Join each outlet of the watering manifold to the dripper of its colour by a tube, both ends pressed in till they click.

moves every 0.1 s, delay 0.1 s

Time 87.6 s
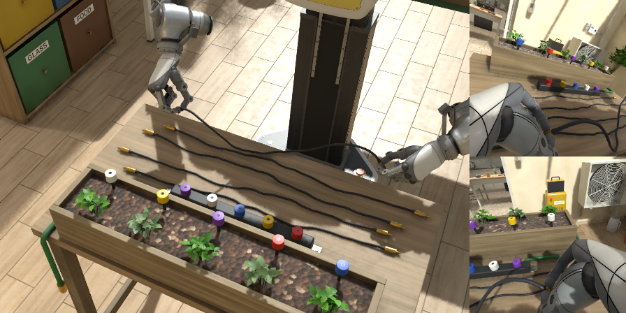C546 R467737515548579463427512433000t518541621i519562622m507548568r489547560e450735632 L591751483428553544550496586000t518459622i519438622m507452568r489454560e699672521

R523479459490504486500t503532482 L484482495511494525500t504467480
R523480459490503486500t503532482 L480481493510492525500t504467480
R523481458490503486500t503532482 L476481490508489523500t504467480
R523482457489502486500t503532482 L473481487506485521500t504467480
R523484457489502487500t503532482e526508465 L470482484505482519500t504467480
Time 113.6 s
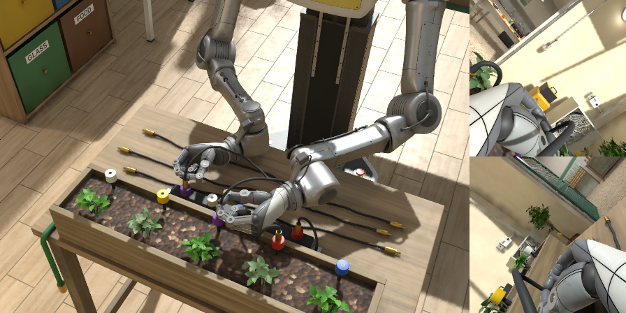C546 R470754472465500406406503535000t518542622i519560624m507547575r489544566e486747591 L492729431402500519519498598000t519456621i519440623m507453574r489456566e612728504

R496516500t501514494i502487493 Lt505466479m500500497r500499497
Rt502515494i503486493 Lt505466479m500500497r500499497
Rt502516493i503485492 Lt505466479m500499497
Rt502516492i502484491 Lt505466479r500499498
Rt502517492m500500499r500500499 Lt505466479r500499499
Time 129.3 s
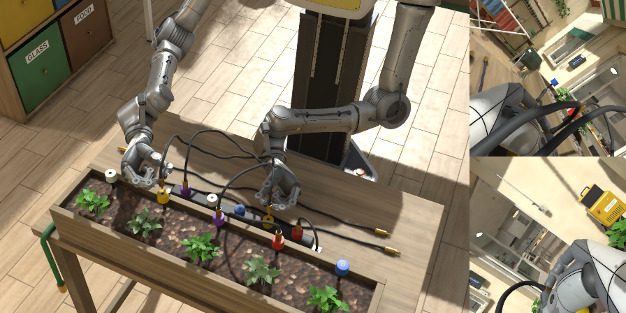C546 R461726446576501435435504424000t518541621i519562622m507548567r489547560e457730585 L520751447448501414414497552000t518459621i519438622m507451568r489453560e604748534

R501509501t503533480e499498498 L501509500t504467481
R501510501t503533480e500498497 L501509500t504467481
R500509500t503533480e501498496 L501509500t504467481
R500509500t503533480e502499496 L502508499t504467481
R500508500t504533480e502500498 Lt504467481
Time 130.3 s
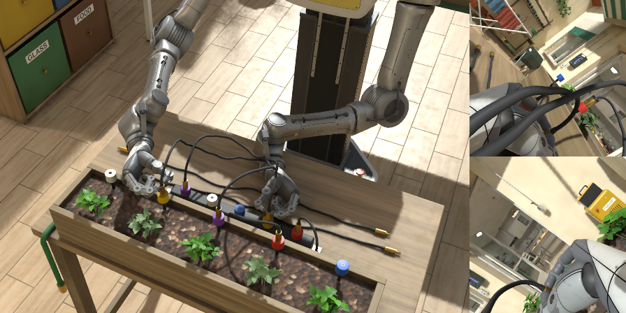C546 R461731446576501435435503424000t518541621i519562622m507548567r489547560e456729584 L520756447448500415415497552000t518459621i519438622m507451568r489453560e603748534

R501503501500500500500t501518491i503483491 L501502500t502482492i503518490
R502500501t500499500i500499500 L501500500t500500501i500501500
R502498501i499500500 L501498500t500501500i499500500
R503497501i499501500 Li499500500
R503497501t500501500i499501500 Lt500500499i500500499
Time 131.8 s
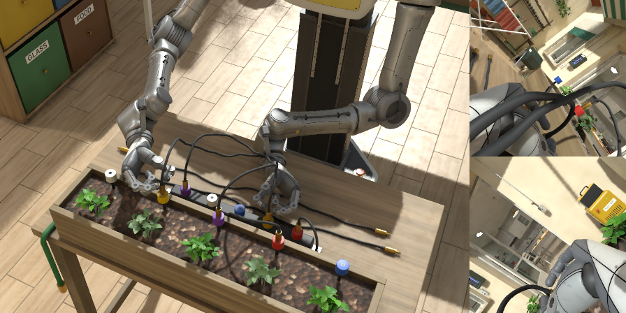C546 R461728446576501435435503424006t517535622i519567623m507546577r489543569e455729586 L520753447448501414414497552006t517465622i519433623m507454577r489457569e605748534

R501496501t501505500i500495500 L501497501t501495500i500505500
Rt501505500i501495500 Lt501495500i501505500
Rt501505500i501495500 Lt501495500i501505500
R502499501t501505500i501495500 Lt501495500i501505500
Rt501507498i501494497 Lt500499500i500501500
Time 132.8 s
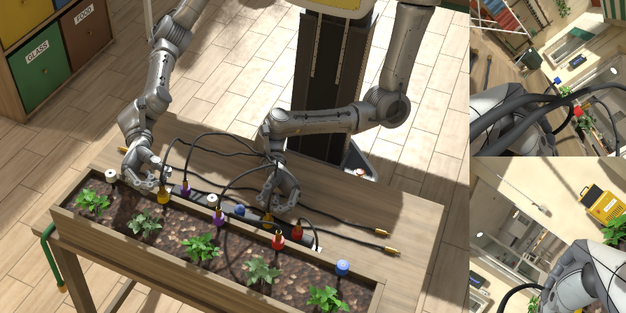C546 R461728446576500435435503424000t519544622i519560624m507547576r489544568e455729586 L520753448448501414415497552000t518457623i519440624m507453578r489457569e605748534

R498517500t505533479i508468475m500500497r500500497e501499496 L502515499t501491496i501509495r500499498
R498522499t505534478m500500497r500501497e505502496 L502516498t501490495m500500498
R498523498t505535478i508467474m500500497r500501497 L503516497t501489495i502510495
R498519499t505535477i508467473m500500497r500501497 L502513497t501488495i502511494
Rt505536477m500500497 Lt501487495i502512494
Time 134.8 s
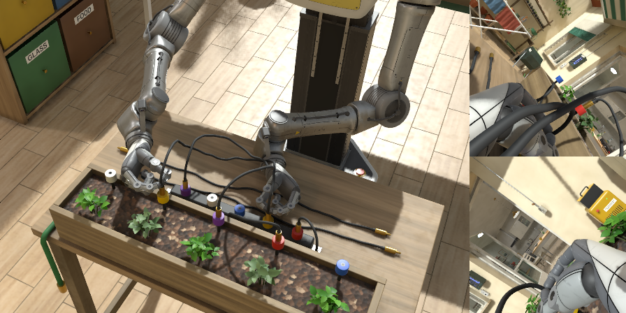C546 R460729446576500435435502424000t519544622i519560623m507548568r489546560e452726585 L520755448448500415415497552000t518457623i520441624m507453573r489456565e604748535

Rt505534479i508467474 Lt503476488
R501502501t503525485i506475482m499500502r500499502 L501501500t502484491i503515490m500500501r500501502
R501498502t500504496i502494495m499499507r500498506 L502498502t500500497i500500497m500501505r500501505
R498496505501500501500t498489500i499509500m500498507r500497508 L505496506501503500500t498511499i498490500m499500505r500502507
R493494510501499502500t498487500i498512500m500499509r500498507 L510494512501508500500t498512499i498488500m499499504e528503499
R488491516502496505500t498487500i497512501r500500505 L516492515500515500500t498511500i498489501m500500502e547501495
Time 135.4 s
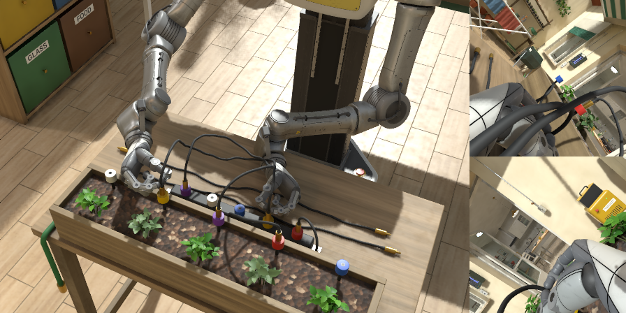C546 R460729446576501435435503424000t518541622i520560622m507547574r489544566e450725586 L521755448447501415415496553000t518460622i519439623m507453576r489456569e606749535

R485490520503494508500t499495500i499505501m500501504 L520491515499522501500t499504500i499496500m500500502e562496491
R483489524504492512500i500500501 L523491512499528500500m500500502e573487484
R482491527506492514500i500499500 L526491508498531499500i500501500m500500502e578476476
R483492529508493516500t500501500 L528491505497532497500e577465471
R485494530509494516500 L529490503496532496500e572456469
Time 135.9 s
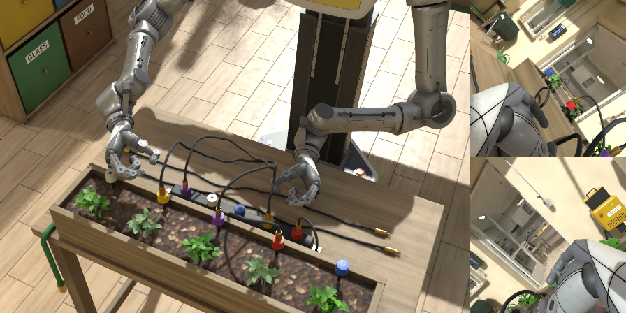C546 R451726457580517443443498418012t516530622i518571624m507547580r489544571e440718594 L529750456418501442442497581013t516469622i518429624m507453579r489457571e638745530

R487496531509495516500 L532489501495532494500e565449470
R488498532510496516500 L534489498494531493500e557447475
R489500533510498516500 L536490496493530491500
R489502533510499516500 L538490494492529489500
R490504533510499516500 L539491493491528487500
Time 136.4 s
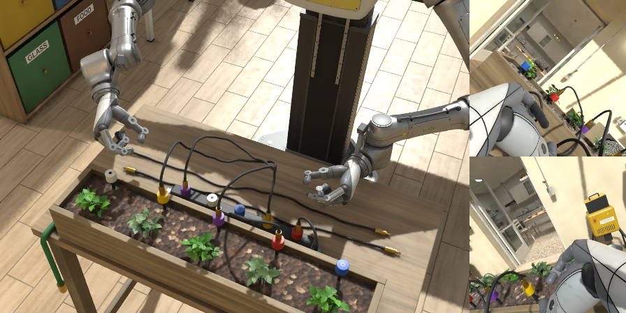C546 R444726474574549455449497414012t516531622i518571624m507547580r489544571e427705607 L544746458401509492493509599013t516469622i518429624m507453580r489457571e670721517

R491505532510499516500 L541492493490526484500
R492506532509500515500 L543495493489523481500
R492508532509501515500 L544496492489520479500
R492511532510502515500 L542497493489517478500
R492512531510502515500 L540498493488514476500
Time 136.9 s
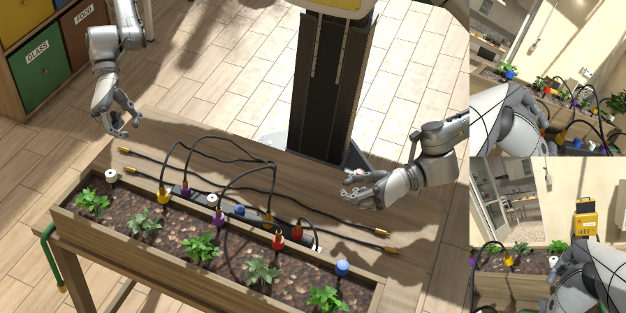C546 R438730491556575465449498414012t516531622i518571624m507547580r489544571e422698620 L566744456413540530540520589013t516469622i518429624m507453580r489457571e683711521

R492514530510501515500 L536501494488510473500
R492514530509501515500 L533503495488506472500
R492516529509502514500 L528505496488502472500
R493518527509502514500 L523506498488498472500
R494520525509502514500e500498506 L517508500488494473500
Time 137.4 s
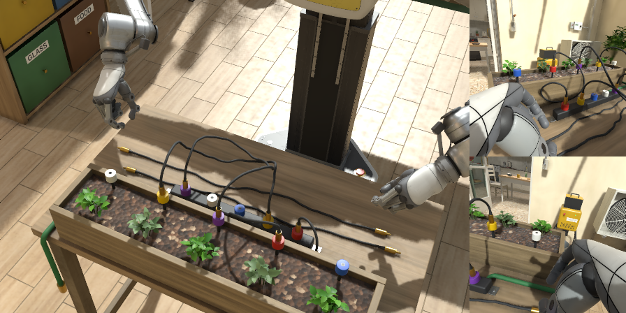C546 R432738507532592477447498416012t516531622i518571624m507547580r489544571e421694629 L585747453447580529561512578013t516469622i518429624m507453580r489457571e691686514

R494521524509502515500 L512510500487491474500
R494522521509501514500 L507511499488488476500
R496522516508501513500 L503510499489487480500
R497520509507500511500 L500509499491488484500
R499518505506500509500 L498509500492490487500
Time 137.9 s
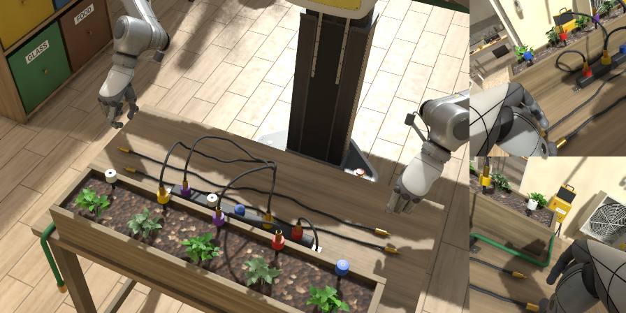C546 R428750518508599491444497417012t516531622i518571624m507547580r489544571e422696632 L593753451485599506551502586013t516469622i518429624m507453580r489457571e689692515

R500513501504500507500 L498508500494492490500
R500508500502500505500 L498506501496495494500
R500504500 L499503501498497497500
hold
hold
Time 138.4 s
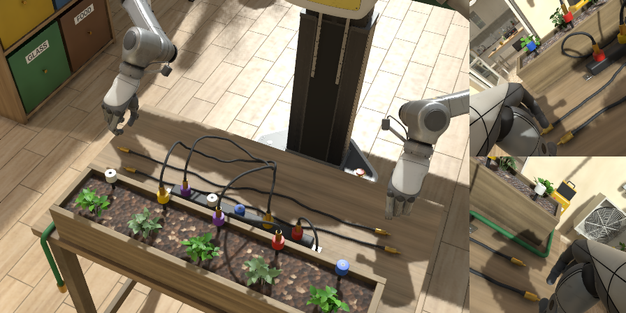C546 R427756519496600498445496417012t516531622i518571624m507547580r489544571e423700629 L593756451500600496540504592013t516469622i518429624m507453580r489457571e684701514

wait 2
L499499501
R499500501 L499499502
hold
R500499501
hold
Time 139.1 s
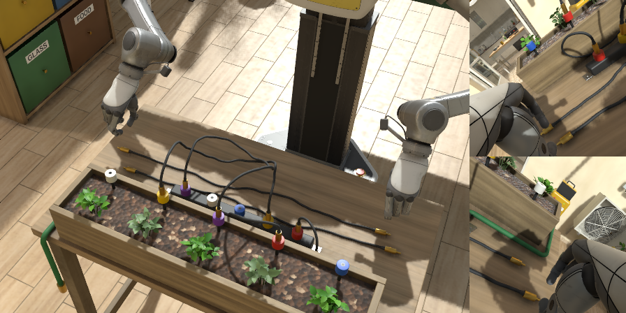C546 R426757519497600498445496417012t516531622i518571624m507547580r489544571e423700629 L592756451500600496540504592013t516469622i518429624m507453580r489457571e683701514

hold
R500506497500498500500 L497505498
R500514494500496500500 L494512496
R500519492500492500500 L492519494500499500500
R500519492500489500500 L491522493500498500500
R500518494500489500500 L492523495500498500500
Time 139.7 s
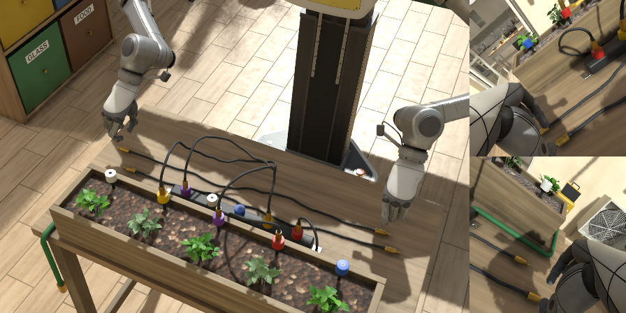C546 R426763516497600498452497412012t516531622i518571624m507547580r489544571e424702627 L590762449500600496539503592013t516469622i518429624m507453580r489457571e679707514

R500517496500490500500 L495521497500498500500
R501517498 L498518499
R501516499499498500500 L499515500
R501514500 L500511500
R500509501 L500507501
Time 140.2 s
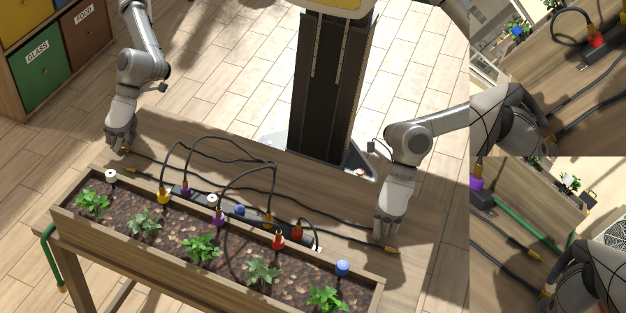C546 R426771514497600498462497407012t516531622i518571624m507547580r489544571e426705626 L588772447501600497537503593013t516469622i518429624m507453580r489457571e675713515

R500505501 L500503501
hold
hold
Rt500505499i501495498 L501500500t500499500i500502500
R501501501t501517495i503483493m500500497r500500498 L501501500t501496500i501505500
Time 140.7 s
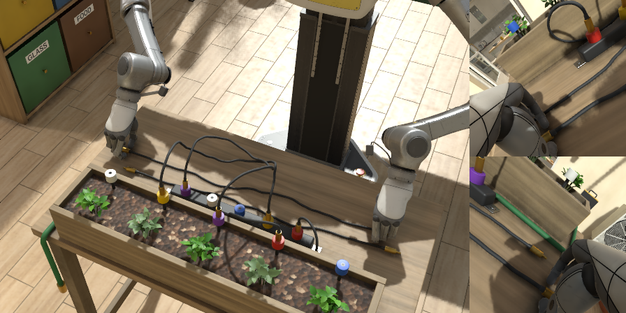C546 R426774514497600497462496407012t516531622i518571623m507547580r489544571e427707626 L588774447500600496537503593012t516469622i518429624m507453580r489457571e674714515

Rt503529488i506473485r500500497
Rt503532484i506472481m500500496r500500497 Lt501496500i501505500
Rt503529486i506475484m500500497r500500497 L500501502t500496500i500504500
Rt503530485i506473483m500500497r500500497 Lt501496500i500504500
Rt503530485i506473482m500500497r500500497 Lt501496501i500504501
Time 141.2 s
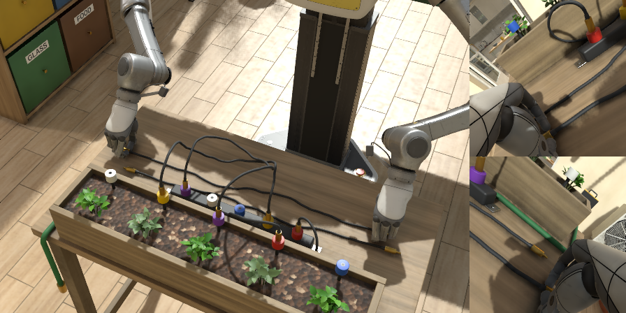C546 R426774514497600497462496407000t518540620i519562620m507547575r489544567e427707626 L588774447500600496537503593004t517464622i519435623m507453580r489457571e674714515

Rt503530484m500500497r500501497 Lt500496501i500504501
Rt503530484m500500497r500501497 Lt500494498i501506497
Rt503530484i506472481m500500497r500501497 Lt502481490i504519488m500500497r500499498
Rt503530484m500500497r500501497 L501502501t504469482i507529478r500500497
Rt503530484m500501497 Lt504467481i507530477m500500496r500500497
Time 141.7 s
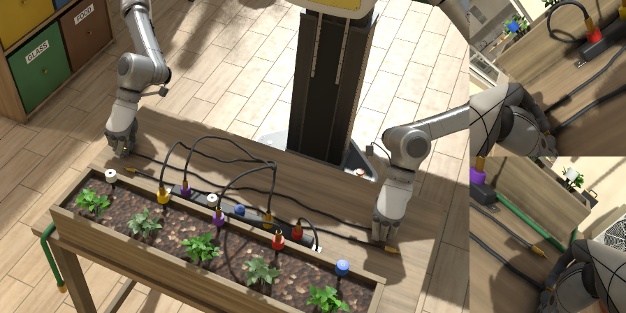C546 R426774514497600497462496407000t518540620i520562621m507547570r489545561e427707626 L588774447500600496537503593000t518460621i519438622m507453578r489456569e674714515

Rt503530484r500501499 L500499501t504467483i507530478m500500497r500500497
R502495500500502500500t503530484m500501499 L500493503501503503500t504468483m500500497r500500497
R503489499500504499500t503530484 L499486505502506507500t504468482m500500497r500500497
R505481497499508497500t503530483i506472480e497495495 L500480508503510513500t504468482m500500497r500499497
R505476496498512494500t503530483 L499476511504513518500t504468482m500500497r500499497
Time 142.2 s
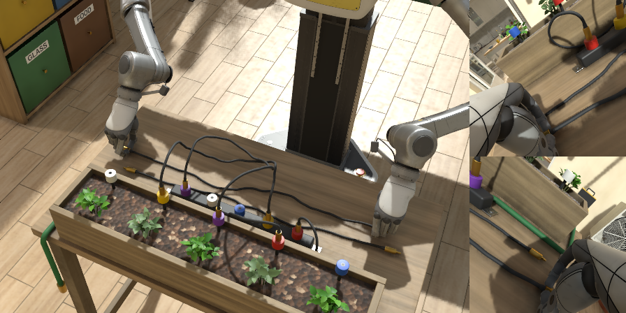C546 R427771514498600497459497409000t518541621i520562621m507548568r489546560e427707626 L587771448494600498542504591000t518459621i519438622m507453573r489457565e677712516

R505472494498514492500t503530483 L498473512505515522500t504468482m500500497r500499497
R503469492498515490500t503530483 L496472511505516526500t504468482m500500497
R502467490497514488500t503530483 L492472511505515528500t504468482m500499497r500499498
R501467489496513487500t503530483 L489472511505513529500t504468482
R500468488495511487500t503529483 L484472511505510530500t504468482r500498499
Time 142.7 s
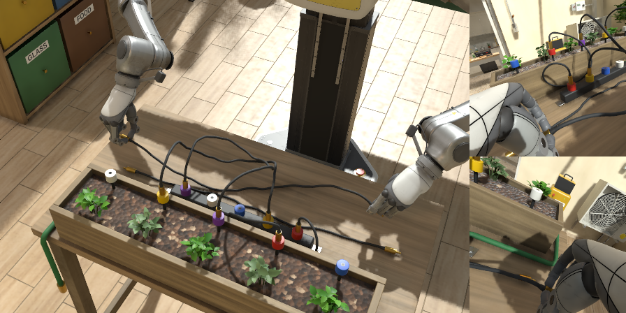C546 R430756509514599491437502422000t518541621i520562621m507548568r489546560e425704623 L582758455455588513560519578000t518459621i519438622m507452568r489455561e689696518

R498468487495509487500t503529483 L481472509505507531500t504468482e489455469
R498468486494507486500t503530483 L478472510504503531500t504468482e487482479
R497469485493505486500t503530483 L471474515505501531500t504468482e488514492
R497469485492504486500t503529483 L464475515504497530500t504468482
R497470484492503485500t503529483 L459477515504493528500t504468482
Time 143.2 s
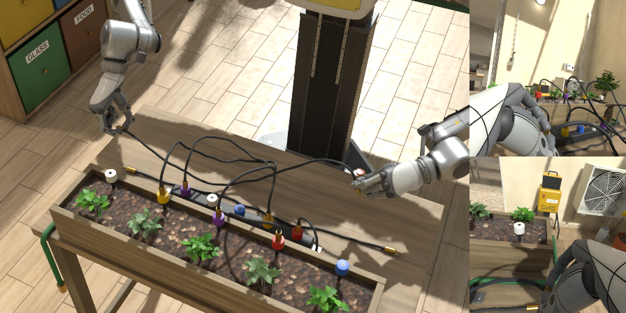C546 R430740501536591478429511431000t518541621i520562621m507548568r489546560e424701620 L569743460418552523548544576000t518459621i519438622m507452568r489453560e686684509

R497471483491502485500t503529483 L456479514505489526500t504468482
R496473481491501485500t503529483 L453481514505486524500t504468482e475572524
R496474480490501485500t503529484 L452484514505483521500t504468482e466570525
R496475480489500485500t503529484 L450486514506481519500t504468482e457562519
R496477480488500485500t503529484 L449489513507480516500t504468482
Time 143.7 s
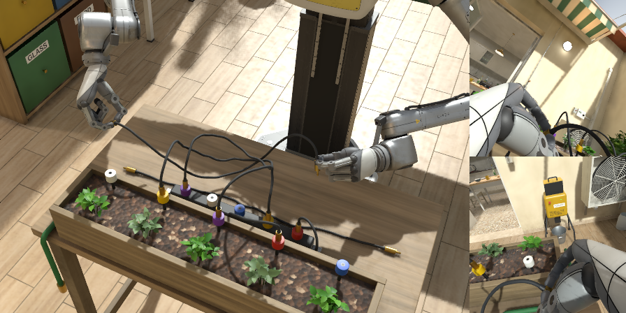C546 R429724489560570462432520430000t518541621i520562621m507548568r489546560e423699615 L542730467400508500504549587000t518459621i519438622m507452568r489453560e671722520

R496479479487499485500t503529483 L447491512508478514500t504468482
R496481477487499485500t503529483 L446495511508477512500t504468482
R496483477486499485500t503529483 L446499510509476511500t504468482
R497485477485500486500t503529484 L447501507510476511500t504468482
R498487477485501486500t503529484 L447503506510475510500t504468482e405529530
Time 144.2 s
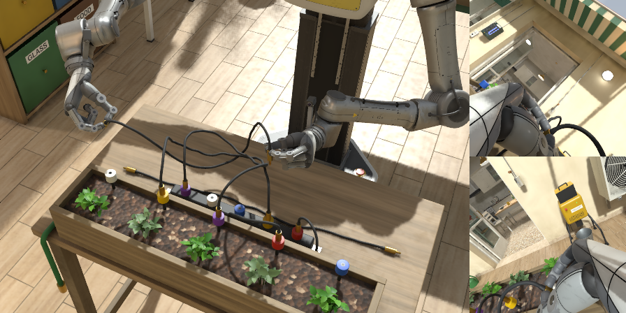C546 R427714478575544451439521424000t518541621i520562621m507548568r489546560e426702609 L517728469407490464462534586000t518459621i519438622m507452568r489453560e643742527

R499491477484501487500t503529484 L449507503512475508500t503468482e403514526
R501494478484502488500t503529483 L451509500513475507500t504467482e403502525
R503498480484504491500t503529484 L457511497513477506500t504467482e410491519
R505501483486505493500t503529484 L464511495513479505500t504467482e423481506
R507503487488505495500t503529484 L475510493512483504500t504467482i507531478e440476494
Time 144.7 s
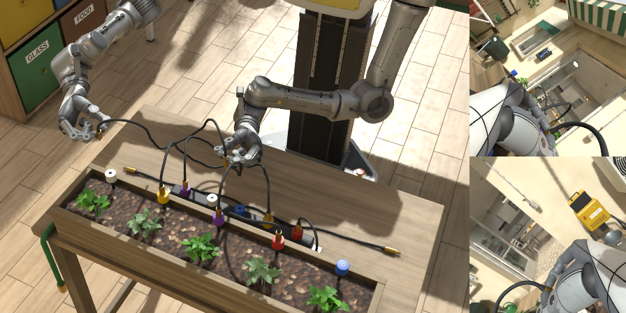C546 R427710466580513441440511421000t518541621i520562621m507548568r489546560e434712599 L492733467433491427426509567000t518459621i519438622m507452568r489453560e595749541

R508504491490505497500t503529484 L483508492511486503500t504467481e455476489
R508504494493504499500t503529484 L491506493509490502500t504468481e470481490
R507503497495503500500t503529484 L495503495506494501500t504468481i507531477e480486492
R505501499t503529484 L499501497503497500500t504468481
Rt503529484 Lt504468481
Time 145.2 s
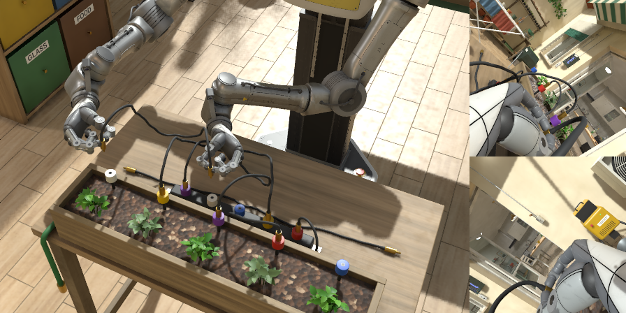C546 R429712461576501435435503424000t518541621i520562621m507548568r489546560e442721595 L486737463449500414414497551000t518459621i519438622m507452568r489453560e574739537

Rt503529484 Lt504468481
Rt503529484 Lt504468481
Rt503529484 Lt504468481
Rt503529484 Lt504468481
R502498500t503529484 Lt504468481
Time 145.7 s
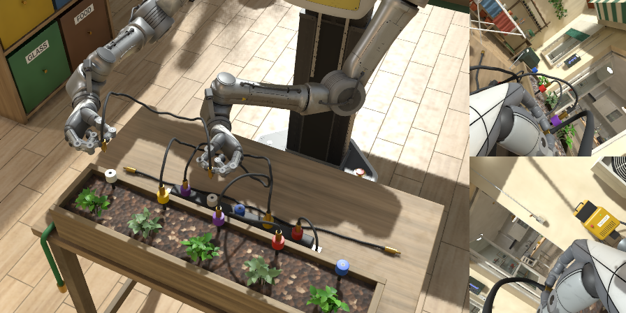C546 R429712461576501435435503424000t518541621i520562621m507548568r489546560e442721595 L486737463449501414414497551000t518459621i519438622m507452568r489453560e574739537

R503497500t503529484 L502498500t504468481
Rt503529484 Lt504468481
Rt503529484 Lt504468481
Rt503529484 L502499501t504468481
Rt503529484 Lt504468481
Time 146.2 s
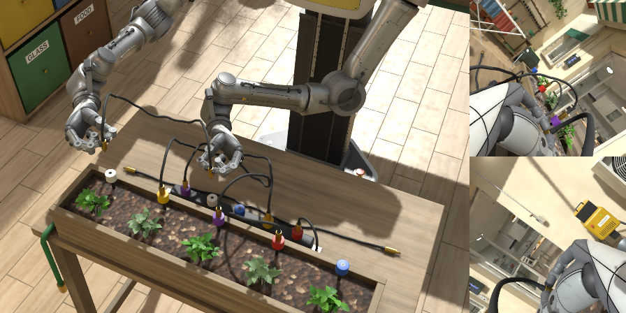C546 R430712461576501435435503424000t518541621i520562621m507548568r489546560e442721595 L486737463449501414414497551000t518459621i519438622m507452568r489453560e574739537

Rt503529484 Lt504468481
Rt503529484 Lt504468481
Rt503529484 Lt504468481
Rt503529484 Lt504468481
Rt503529484 Lt504468481
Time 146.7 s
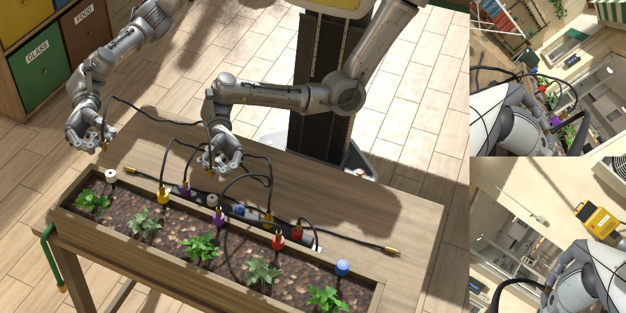C546 R430712461576501435435503424000t518541621i520562621m507548568r489546560e442721595 L486737463449501414414497551000t518459621i519438622m507452568r489453560e574739537

Rt503529484 Lt504468481
Rt503529484 Lt504468481
Rt503529484 Lt504468481
Rt503529484 Lt504468481
Rt503529484 Lt504468481
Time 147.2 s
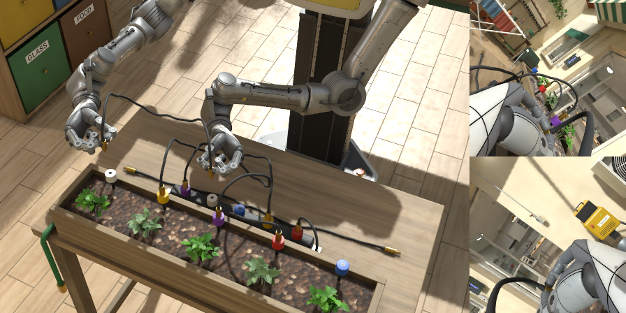C546 R430712461576501435435503424000t518541621i520562621m507548568r489546560e442721595 L486737463449501414414497551000t518459621i519438622m507452568r489453560e574739537

Rt503529484 Lt504468481
Rt503529484 Lt504468481
Rt503529484 Lt504468481
Rt503529484 Lt504468481
Rt503529484 Lt504468481
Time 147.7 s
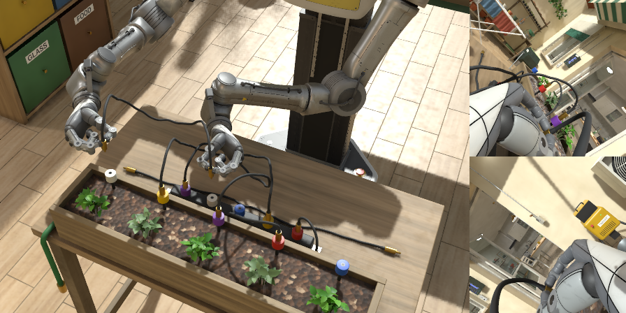C546 R430712461576501435435503424000t518541621i520562621m507548568r489546560e442721595 L486737463449501414414497551000t518459621i519438622m507452568r489453560e574739537

Rt503529484 Lt504468481
Rt503529484 Lt504468481
Rt503529484 Lt504468481
Rt503529484 Lt504468481
R502500501t503529484 L501501500t504468481
R502506500t503529484 L501506501t504468481e499497495
R502513500t503529484 L502513501t504468481e499496492
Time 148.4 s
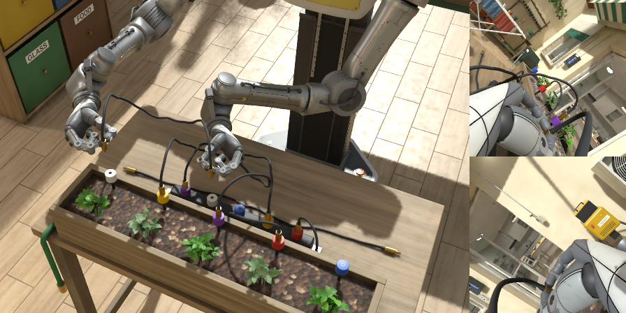C546 R430713461576501435435503424000t518541621i520562621m507548568r489546560e442721595 L486738463449501414414497551000t518459621i519438622m507452568r489453560e574738536

R502520500t503529484 L502520500t504468481e499494490
R502524501t503529484 L501525500t504468481e497493490
R501525501t503529484 L501525501t504468481e495492491
R502522501t503529484 L502522501t504468481e494492492
R502515500t503529484 L502516500t504468481e495493494
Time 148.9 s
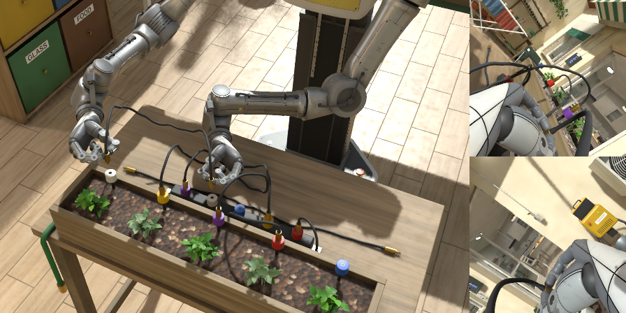C546 R430723461576501435435503424000t518541621i520562621m507548568r489546560e446725594 L486748463449500414414497551000t518459621i519438622m507452568r489453560e573736533

R502511500t503529484 L502511500t504468481e495494495
R501509501t503529484 L501509500t504468481e495494496
R501509501t503529484 L501509500t504468481e494494497
R501509501t503529484 L501508500t504468481e494494497
R500509501t503529484 L502507499501500500500t504468481e496495497
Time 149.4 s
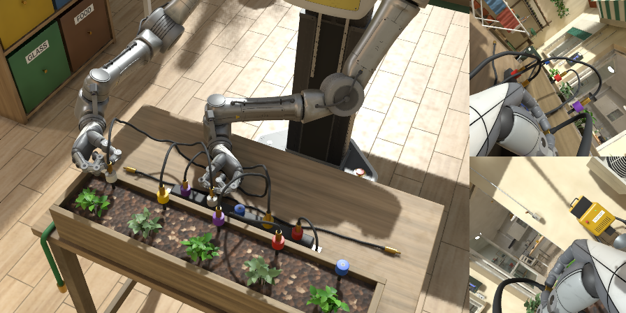C546 R430730461576501435435503424000t518541621i520562621m507548568r489546560e449727591 L486755463449500414414497551000t518459621i519438622m507452568r489453560e571733530

Rt503529484 Lt504468481
R500506500t503529484 Lt504468481
Rt503529484 Lt504468481
Rt503529484 L502503499t504468481
Rt503529484 Lt504468481
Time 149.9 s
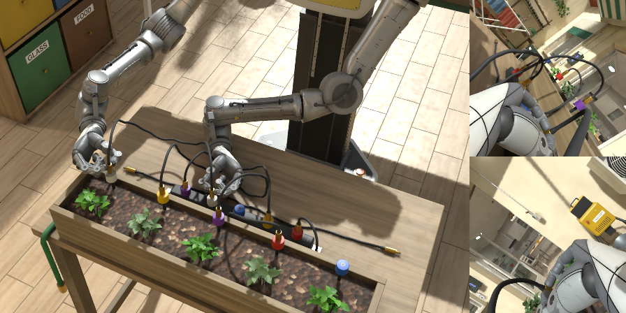C546 R430731461576501435435502424000t518541621i520562621m507548568r489546560e450727590 L486756463449500414414496551000t518459621i519438622m507452568r489453560e571733529

Rt503529484 Lt504468481
Rt502524488i505476485 Lt503473486i505526483
R501502501t501510496i502490495 L501501500t501489496i502511495
R502499501t500499500i500500501 L501498501t500501500i499500500e499496495
R502498501i500501500 Li500499500e499494493
